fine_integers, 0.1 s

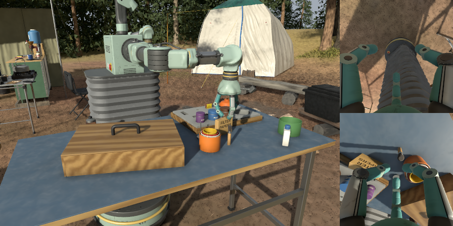R 297 -653 134, 0 1 -100, -98 -21 0, 30, tips 0 -23 147, 20 11 146, -20 11 146. L 303 385 241, 0 1 -100, 96 -28 0, 85, tips 0 51 147, 44 -26 146, -44 -25 147. Base. Camera -294 -1436 462, 37 87 -32, 92 -39 -2
29732,-65321,13432,-24353,19778,153,3004,0,-2340,14659,1980,1147,14640,-1985,1116,14616,30299,38477,24072,-25141,-18786,-67,8549,0,5091,14657,4394,-2563,14642,-4383,-2501,14697,0,0,0

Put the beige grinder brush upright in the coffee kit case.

29870,-67417,11872,-23879,20401,51,3030,0,-2286,14636,1947,1130,14619,-2032,1130,14631,30329,38448,24078,-25138,-18784,-74,8606,0,5140,14656,4422,-2587,14643,-4416,-2509,14698,-3,-15,3
